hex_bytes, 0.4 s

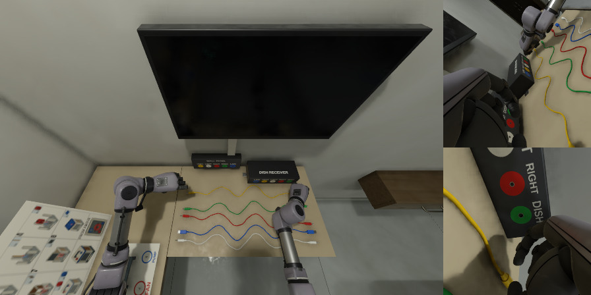R 422 789 251, 67 74 9, 9 -19 98, 10, tips 16 29 108, 22 64 109, 5 44 74, -11 40 66, -27 38 59. L -190 666 244, 27 91 31, -95 30 -8, 10, tips 16 -29 108, 22 -64 109, 5 -43 74, -11 -40 66, -27 -38 59. Base. Head 0 55. Camera 809, 0 82 57, 100 0 0

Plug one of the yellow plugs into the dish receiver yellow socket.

8837D689B8317F8836E57800800800800800800800800800800800800800800800800800800800800800E52800800800800800800800800800800800800800800800800800800800800
